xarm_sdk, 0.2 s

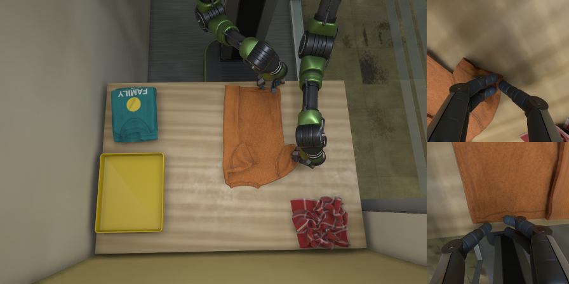R 386 39 64, 0 0 -100, -3 -100 0, 20, tips 0 -19 146, 12 18 146, -12 18 147. L 690 160 16, -2 -6 -100, 65 75 -5, 2, tips 0 10 144, 12 -9 145, -12 -10 145. Base. Camera 859 -205 1093, -22 1 -97, 1 100 1
right.set_servo_cartesian([386.0, 38.5, 64.3, 179.8, 0.3, -1.6])
right.set_gripper_position(133)
right.move_thumb(0.0, -19.3, 145.8)
right.move_index(11.5, 17.6, 146.5)
right.move_middle(-11.5, 17.6, 146.6)
left.set_servo_cartesian([689.9, 160.4, 16.5, -176.9, 1.3, 139.2])
left.set_gripper_position(10)
left.move_thumb(0.0, 9.5, 144.2)
left.move_index(11.5, -8.7, 145.1)
left.move_middle(-11.5, -9.5, 145.2)
base.move(0.0, 0.0, 0.0)

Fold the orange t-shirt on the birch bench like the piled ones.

right.set_servo_cartesian([386.1, 38.5, 64.4, 179.8, 0.3, -1.6])
right.set_gripper_position(136)
right.move_thumb(0.0, -19.4, 145.8)
right.move_index(11.5, 18.1, 147.0)
right.move_middle(-11.5, 17.9, 146.7)
left.set_servo_cartesian([689.3, 160.1, 14.9, -176.8, 1.3, 139.2])
left.set_gripper_position(0)
left.move_thumb(0.0, 1.4, 140.6)
left.move_index(11.5, -3.1, 142.9)
left.move_middle(-11.5, -2.8, 142.8)
base.move(0.0, -0.2, 0.0)
